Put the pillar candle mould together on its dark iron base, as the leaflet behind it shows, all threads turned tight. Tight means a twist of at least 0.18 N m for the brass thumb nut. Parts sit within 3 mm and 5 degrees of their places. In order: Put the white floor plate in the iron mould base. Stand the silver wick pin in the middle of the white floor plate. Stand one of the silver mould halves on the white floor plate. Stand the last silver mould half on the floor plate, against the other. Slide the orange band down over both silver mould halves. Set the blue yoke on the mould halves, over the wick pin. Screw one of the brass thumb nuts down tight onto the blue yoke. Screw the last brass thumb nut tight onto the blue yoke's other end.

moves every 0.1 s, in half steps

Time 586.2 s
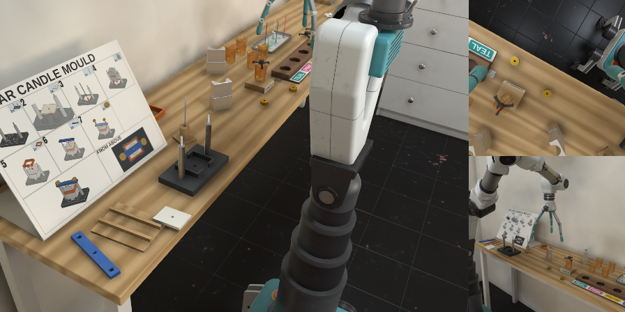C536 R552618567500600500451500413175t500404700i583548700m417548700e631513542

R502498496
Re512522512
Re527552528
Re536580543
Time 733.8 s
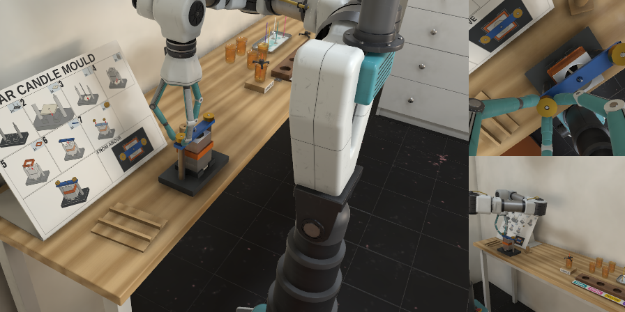C536 R481644464500600500598500479022t500483698i515508699m485509699e520583542

R501498498500642500500
R501498498500642500500i487494496m512492495e505500502
R501498498500642500500
R501498498501642498500
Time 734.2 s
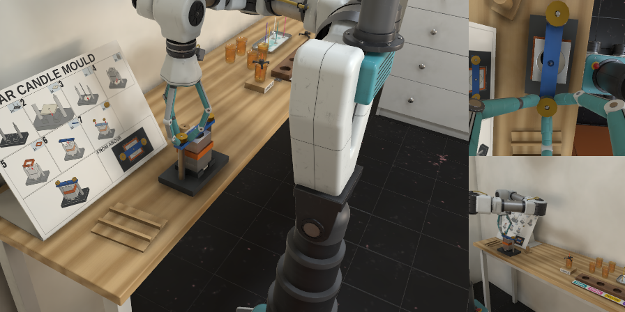C536 R481644464500600500551500414022t500483698i515509699m485509699e520584542

R501498498501642498500
R501498498501642498500
R501498498500618500500
R501498498500574500500
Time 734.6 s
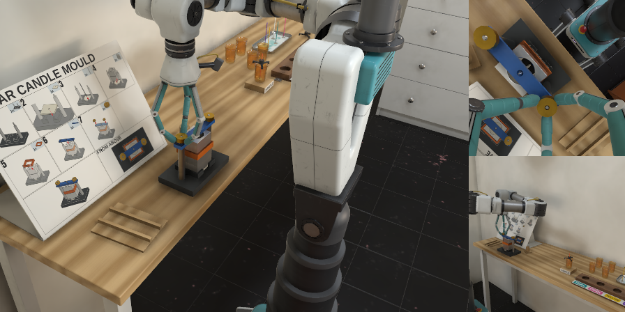C536 R481644464500600500483500401022t500483698i515509699m485509699e520585542

hold
hold
hold
hold
R502496496502488501500t500504499i493496498m506496498
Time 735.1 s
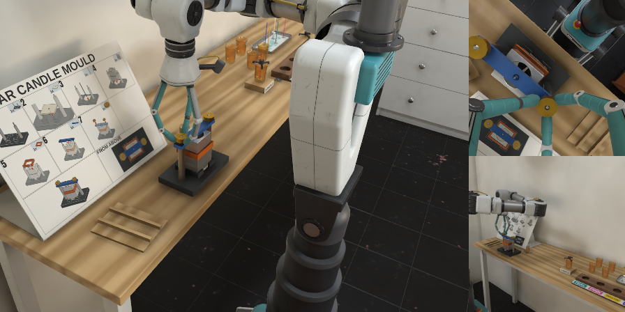C536 R481644464500600500469500405022t500483698i515509699m485509699e520585542

R502496496502470501500t500499500i500500501m501500500
R502498496500430500500i501500500m499500500
R501498498500392500500t500499500i502500500m499501500e506492505
R501498498500366500500t500498500i502500500m499501500
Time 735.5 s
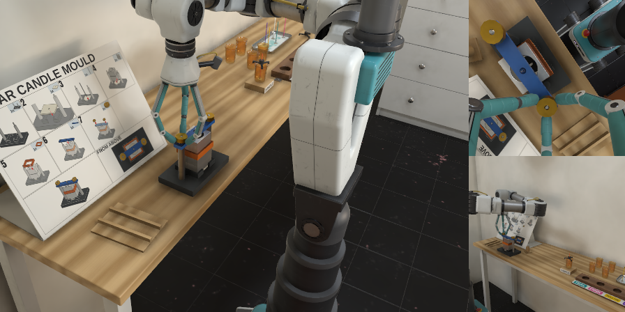C536 R481644464500600500493500400025t500481699i516510700m483509699e520585542

R501498498500354500500t500497500i502501500m498502500
R502498496500352500500
R502498496500350500500i502502500m498501500
R501498498500350500500t500499501m498501500
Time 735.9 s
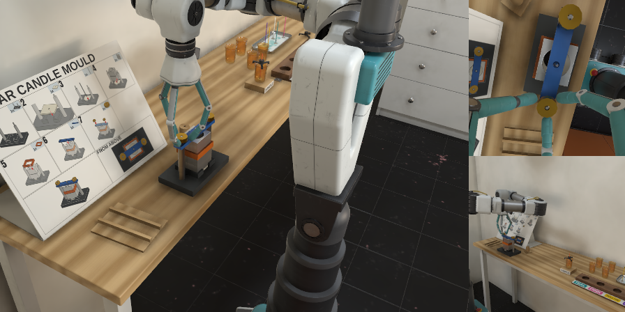C536 R481644464500600500577500436031t500478699i519511700m481511699e520584542

R501498498500350500500t500499501
R501498498500350500500t500499501i501500500e506492505
R502498496499350502500t500499500
R500498496499350502500
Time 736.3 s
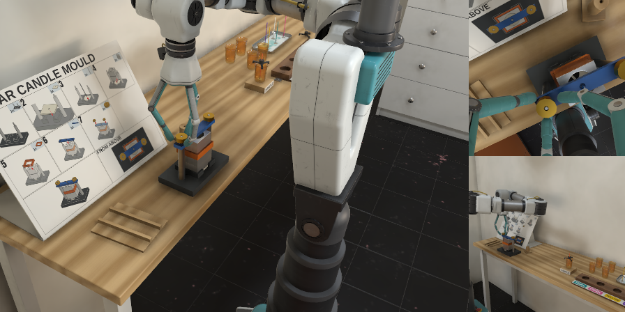C536 R481644464500600500598500518034t500477700i520512700m480512699e520583542

R500498496500350500500
R500498496500350500500
R502498496500350500500
R502498496500350500500
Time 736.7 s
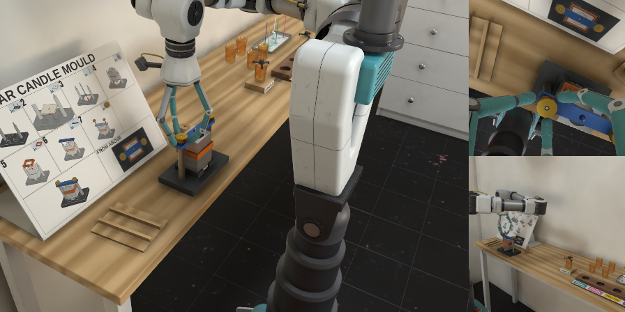C536 R481644464500600500549500587034t500476700i520512700m480512699e520582542

R501498498500350500500e506494505
R501498498500350500500
R501498498500350500500
R501498498500350500500
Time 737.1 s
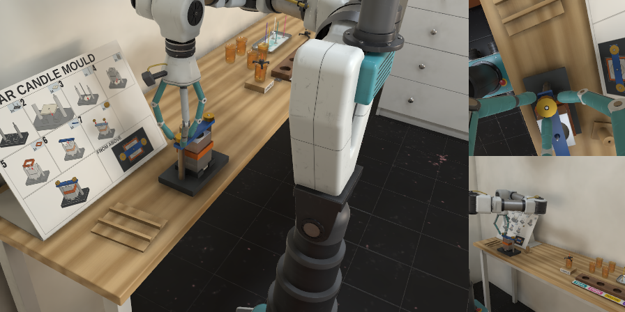C536 R481644464500600500464500593034t500476700i520512700m480512699e520581542

R501498498500350500500
R499498497500350500500
R500498496500350500500
R502498496500350500500e505494504
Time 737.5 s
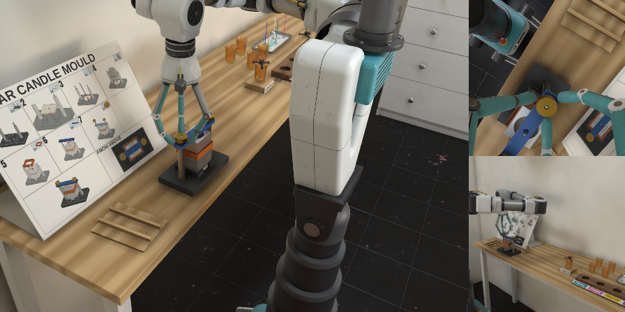C536 R481644464500600500405500532034t500476700i520512700m480512699e520581542

R502498496500350500500
R501498498500350500500
R501498498500358500500
R501498498500398500500
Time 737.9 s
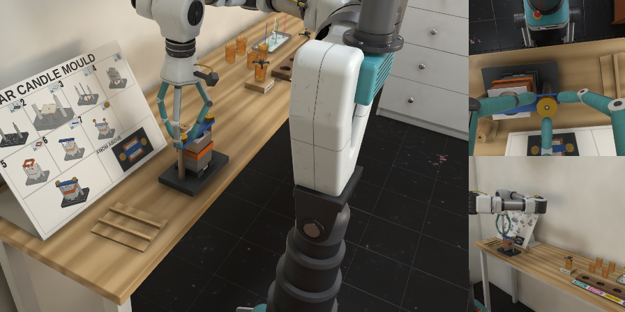C536 R481644464500600500414500449034t500476700i520512700m480512699e520581543

hold
hold
hold
hold
Rt500503500i497498500m502499500
